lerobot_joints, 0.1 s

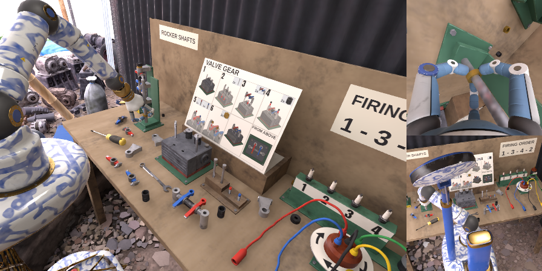R joints -54 56 -27 97 5 4 38, 599 279 54, 55 1 -83, 83 1 55, 23, tips 0 -20 130, 16 9 132, -18 10 133. Torso joints 587. Base. Camera 85 -620 609, 61 58 -54, 72 -69 7
{"j1.pos": -54.2, "j2.pos": 56.3, "j3.pos": -26.9, "j4.pos": 96.6, "j5.pos": 4.7, "j6.pos": 4.0, "j7.pos": 38.5, "grip.pos": 16, "thumb_x.pos": 0.0, "thumb_y.pos": -19.5, "thumb_z.pos": 129.9, "index_x.pos": 16.2, "index_y.pos": 8.8, "index_z.pos": 131.8, "middle_x.pos": -18.4, "middle_y.pos": 10.1, "middle_z.pos": 132.5, "t1.pos": 587.0, "forward.pos": 0.0, "left.pos": 0.0, "turn_left.pos": 0.0}

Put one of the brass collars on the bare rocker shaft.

{"j1.pos": -54.1, "j2.pos": 58.9, "j3.pos": -26.6, "j4.pos": 95.9, "j5.pos": 5.2, "j6.pos": 2.3, "j7.pos": 39.0, "grip.pos": 5, "thumb_x.pos": 0.0, "thumb_y.pos": -18.5, "thumb_z.pos": 129.7, "index_x.pos": 10.2, "index_y.pos": 6.4, "index_z.pos": 128.7, "middle_x.pos": -10.9, "middle_y.pos": 5.5, "middle_z.pos": 128.0, "t1.pos": 587.0, "forward.pos": 0.0, "left.pos": 0.0, "turn_left.pos": 0.0}
